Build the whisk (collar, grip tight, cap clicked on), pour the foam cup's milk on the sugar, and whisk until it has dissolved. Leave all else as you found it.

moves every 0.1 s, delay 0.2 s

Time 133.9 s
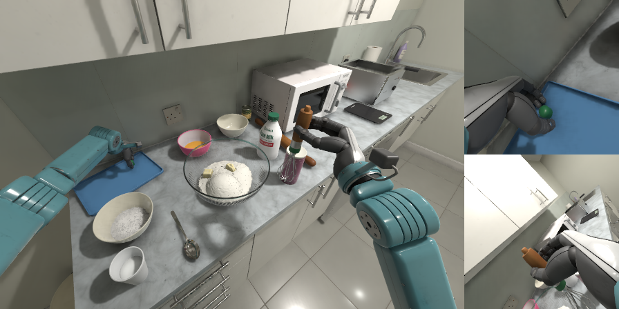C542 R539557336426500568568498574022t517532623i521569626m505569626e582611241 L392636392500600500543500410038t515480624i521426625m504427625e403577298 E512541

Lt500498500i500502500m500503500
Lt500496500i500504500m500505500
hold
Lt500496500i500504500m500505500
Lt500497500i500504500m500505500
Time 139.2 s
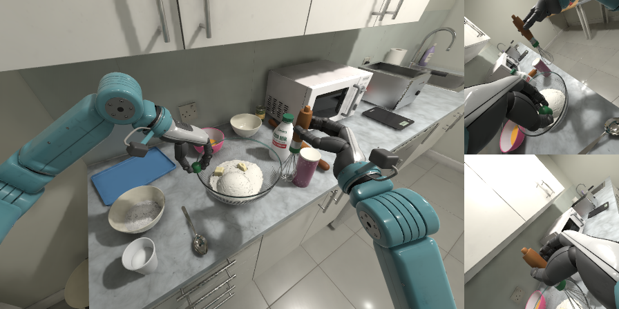C542 R539557336426500568568498574022t516532623i521569625m505569626e582611243 L477583333500600500412500452017t516471625i521439625m504439625e395568294 E512541

B493492571
Lt499491497 B493492569
B494493565
B495494557
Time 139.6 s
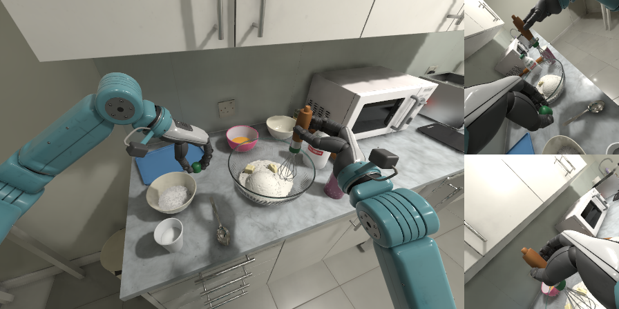C542 R539557336426500568568498574022t516532623i521569625m505569626e582611243 L477583333500600500412500452017t516471625i521439625m504439625e395568294 E512541

L500500501500500501500 B496495546
B496496534
B498498520
B499499509
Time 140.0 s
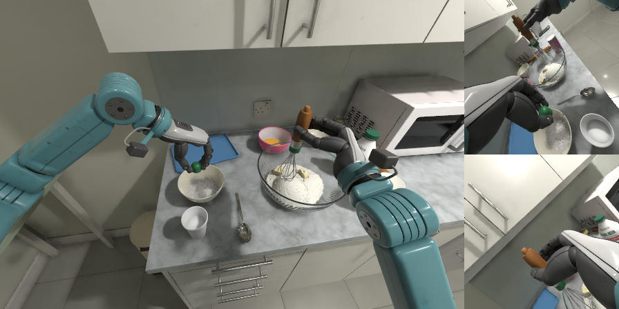C542 R539557336426500568568498574022t516532623i521569625m505569626e582611242 L477583333500600500412500452017t515471624i521439625m504439625e396568296 E512541

B499499510
B497499522
B494499537
B492498550
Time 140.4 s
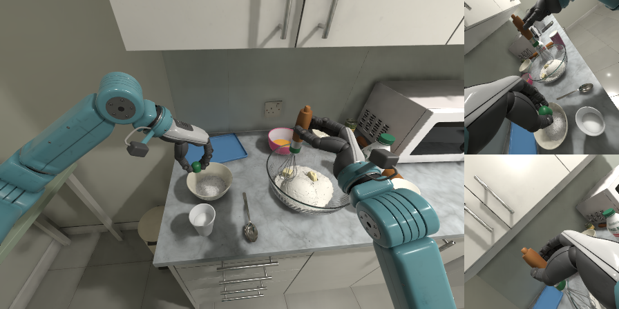C542 R539557336426500568568498574022t516532623i521569625m505569626e582611242 L477583333499600500412499452017t515471624i521439625m504439625e396568296 E512541

B491497560
Lt500491498m501506497 B491497567
B490496571
B490496572
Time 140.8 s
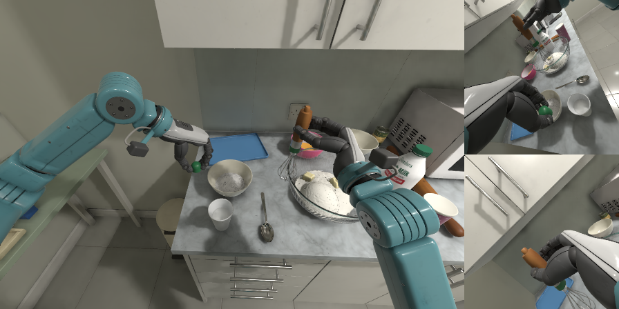C542 R539557336426500568568498574022t516532623i521569625m505569626e582611241 L477583333499600500412499452017t515471624i521439625m504439625e397568298 E512541

B491497569
B491497563
B492497554
B494498543
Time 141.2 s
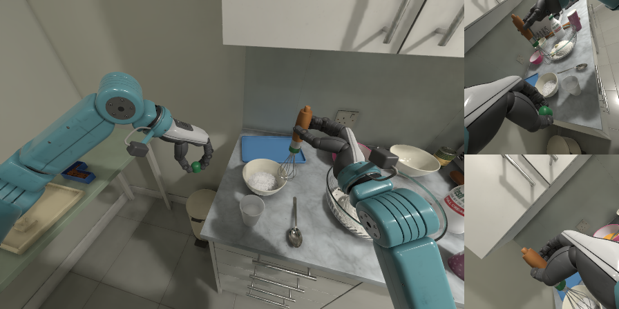C542 R539557336426500568568498574022t516532623i521569625m505569626e582611243 L477583333500600500412500452017t515472624i521440625m505440625e395568295 E512541

B496499530
B498499516
hold
hold
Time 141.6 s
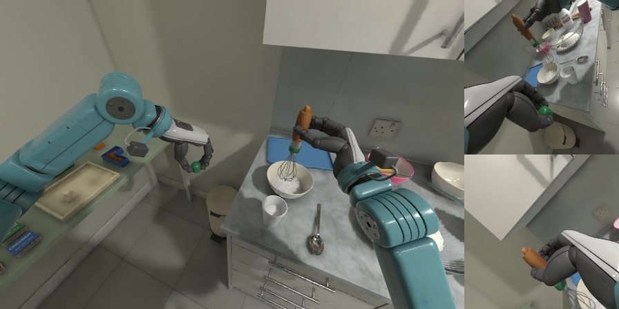C542 R539557336426500568568498574022t516532623i521569625m505569626e582611241 L477583333500600500412500452017t515472624i521440625m505440625e397568297 E512541

hold
hold
hold
Lt501490498m500505498
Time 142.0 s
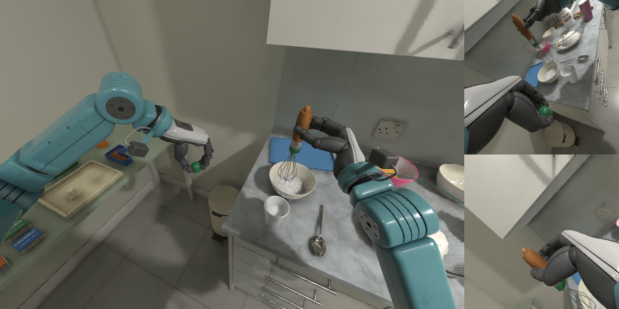C542 R539557336426500568568498574022t516532623i521569626m505569626e582611241 L477583333499600500412499452017t515472624i521440625m505440625e397568298 E512541

hold
hold
hold
hold
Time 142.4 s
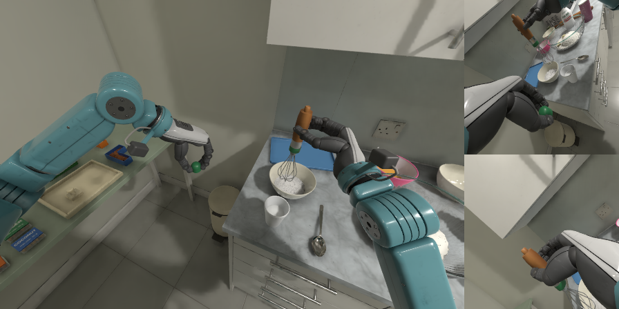C542 R539557336426500568568498574022t516532623i521569626m505569626e582611241 L477583333499600500412499452017t516472624i521440625m504440625e397568298 E512541

hold
R490501499
R479503498
R467505497499499499500e480504505
R459506496e488500509
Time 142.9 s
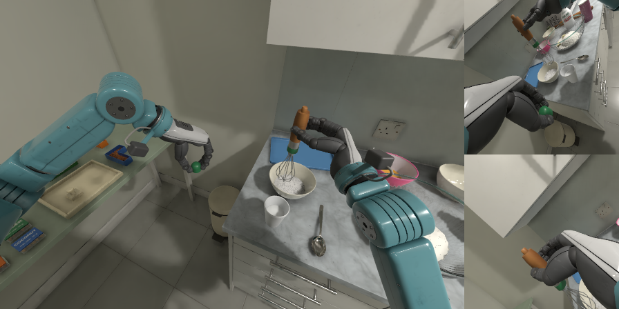C542 R535557336426500568568498574022t516532623i521569626m505569626e578612241 L477583333499600500412499452017t516472624i521440625m504440625e397568298 E512541

R457509496e492498510
R461515496500499500500e495499507 L501499500
R473526497e506500497 L506495500500503500500
R487538498e509504484 L513490501500507500500
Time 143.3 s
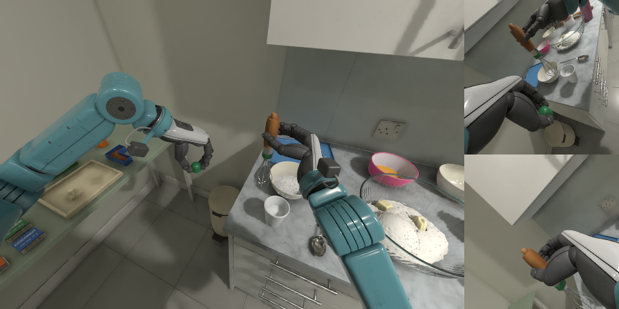C542 R516563334425501567567498574022t516532623i521569626m505569626e574612245 L477583333499600500412499453017t516472624i521440625m504440625e397568298 E512541

R497545499e505507474 L522484501500511500500
R500546499e499509471 L527480502499513500500
R500545500e496508472 L529480502499514500500
R500543500e493507475 L530483502500514500500
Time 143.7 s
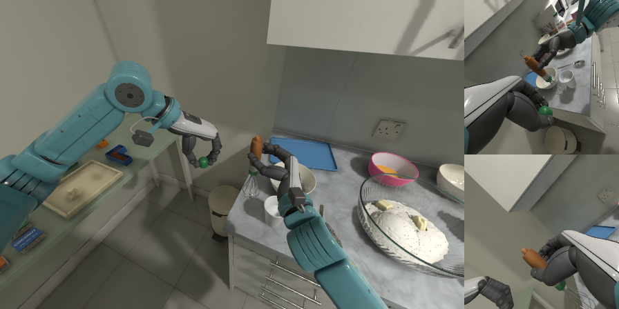C542 R514579334425501566566498575022t516532623i521569626m505569626e575614236 L485577333499600500406499465017t516472624i521440625m504440625e406566304 E512541

R500533500 L533489502500513500500
R500522500499500499500 L535495502500513500500
R501512500t504527489i498483495 L536499502500512500500
R500507500 L535502502500512500500t501488497i499506498m500506498
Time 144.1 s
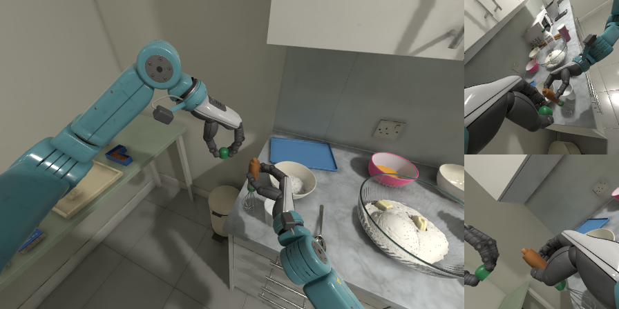C542 R514594334425502566566497575022t516532623i521569625m505569626e573617227 L501572334499600499401499487017t516472624i521440625m504440625e420562311 E512541

R500504500 L534505502500511500500t501487497
R500503500 L531509502500510500500t501486496i499507497
L519511501500506500500m500506497
L507511501
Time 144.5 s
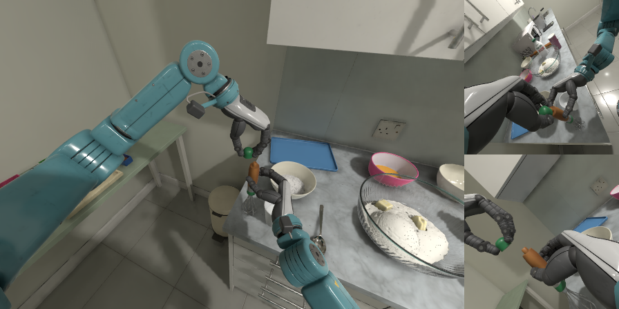C542 R514595334425502566566497575022t517532623i519570625m504569626e572617226 L513574335498600499400498501017t516471624i521440625m504440625e434561314 E512541

L500507500t500489497i500506498
L499503500t500491498i500504499m501505498
hold
hold
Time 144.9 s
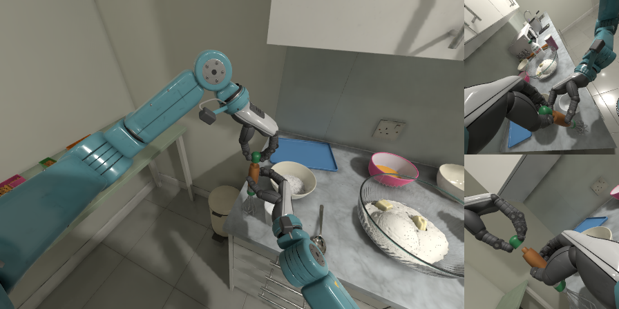C542 R514595334425502566566497575022t517532623i519570625m504569626e572617226 L515577335498600499400498503017t516471624i521440625m504440625e435563314 E512541

hold
Rt501526489
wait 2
L501500501499501501500
L501501502498501503500
L501502501
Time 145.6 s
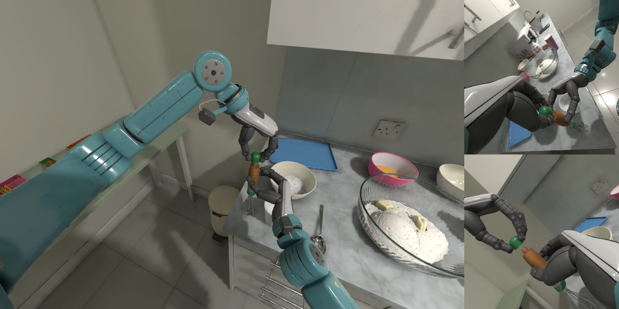C542 R514595334425502566566497575022t517532623i519570625m504569626e572617226 L515577335498600499400498503017t516472625i521440625m504440625e435563314 E512541

L500503500499500501500
L500503500
L500503501
hold
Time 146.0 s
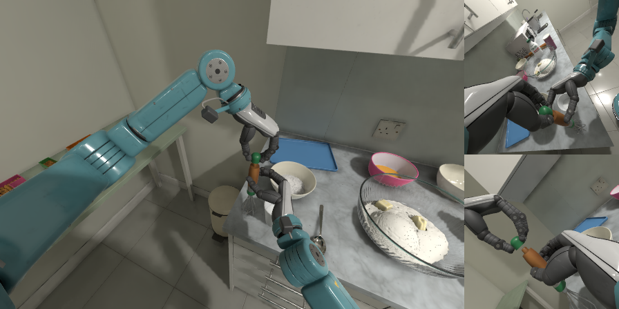C542 R514595334425502566566497575022t517532623i519570625m504569626e572617226 L515578335496600497400496503017t516472625i521440625m504440625e436562314 E512541

hold
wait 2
L499501500
Rt500526489i501483496 L499502499t499490498
L500503499
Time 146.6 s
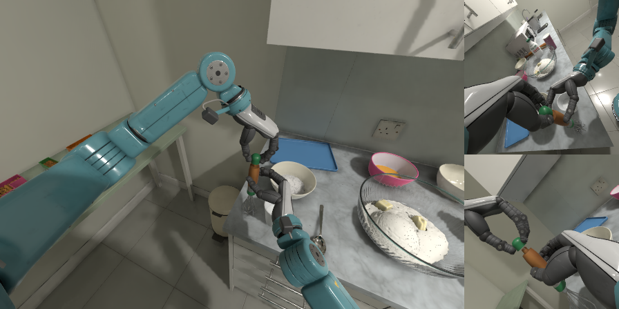C542 R514595334425502566566497575022t517532623i519570625m504569626e572617226 L515579335496600497400496503017t516472625i521440625m504440625e436563314 E512541

L500503500
L500504500
L500504500
L500504500
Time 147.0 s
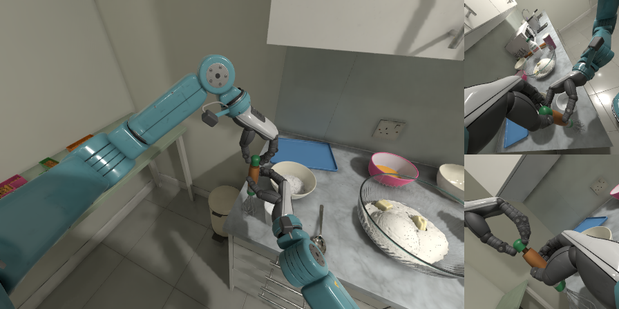C542 R514595334425502566566497575022t517532623i521570626m505569626e572617226 L515580335496600497400496503017t516472625i521440625m504440625e436563314 E512541

L500503501
L500503500
L500503500
hold
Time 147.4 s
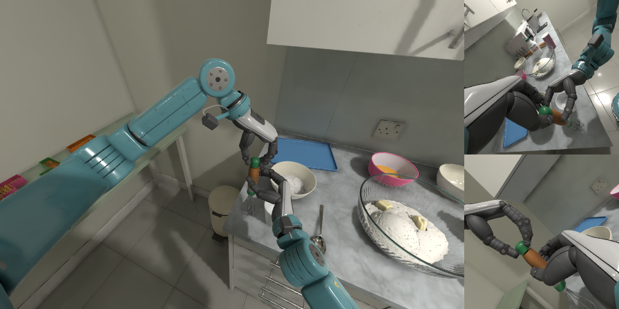C542 R514595334425502566566497575022t517532623i521570626m505569626e572617226 L515581335496600497400496503017t516472625i521440625m504440625e435564314 E512541

hold
Lt500495499i500502500m500502499
Lt500501500i500501500m500501500
Li500499500m500499500
Lt500502500i500498500m500498500
Lt500502500i500497500m500497500
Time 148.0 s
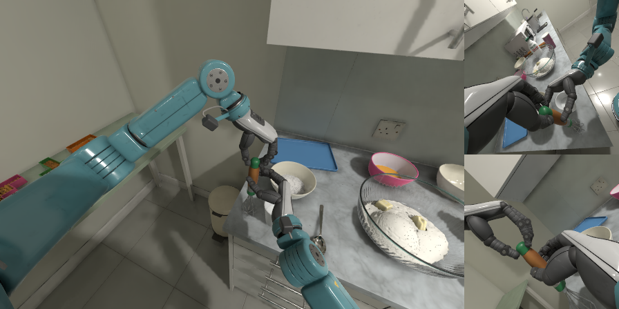C542 R514595334425502566566497575022t517532623i521570626m505570626e572617226 L515582335496600497400496503020t516474625i521439625m504439625e435564314 E512541

Lt500503500i500497500m500497500
Lt500505500i500492500m500492500
Lt500503499
Li500494500m500494500
